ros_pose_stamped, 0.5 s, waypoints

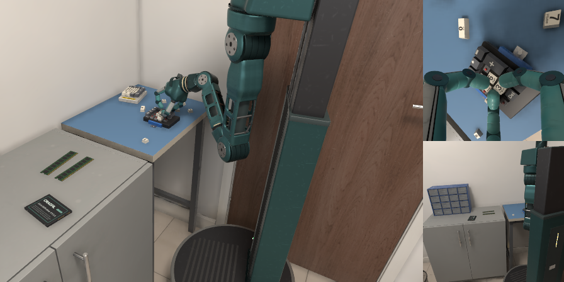R 382 -205 39, 50 -8 -86, -83 25 -50, 17, tips 0 -15 135, 15 9 136, -15 9 137. Base. Camera 43 939 632, 10 -85 -52, -98 -17 9
pose: {position: {x: 0.3821, y: -0.2052, z: 0.0394}, orientation: {x: -0.582, y: 0.770, z: -0.189, w: 0.179}}
gripper: {position: 0.0169}
thumb: {thumb_x: 0.0000, thumb_y: -0.0150, thumb_z: 0.1347}
index: {index_x: 0.0154, index_y: 0.0089, index_z: 0.1363}
middle: {middle_x: -0.0152, middle_y: 0.0088, middle_z: 0.1366}
base: {forward: 0.0000, left: 0.0000, turn_left: 0.000}

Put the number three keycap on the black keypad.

pose: {position: {x: 0.3819, y: -0.2053, z: 0.0371}, orientation: {x: -0.582, y: 0.770, z: -0.189, w: 0.179}}
gripper: {position: 0.0236}
thumb: {thumb_x: 0.0000, thumb_y: -0.0201, thumb_z: 0.1367}
index: {index_x: 0.0178, index_y: 0.0105, index_z: 0.1364}
middle: {middle_x: -0.0176, middle_y: 0.0100, middle_z: 0.1370}
base: {forward: 0.0002, left: 0.0000, turn_left: -0.001}
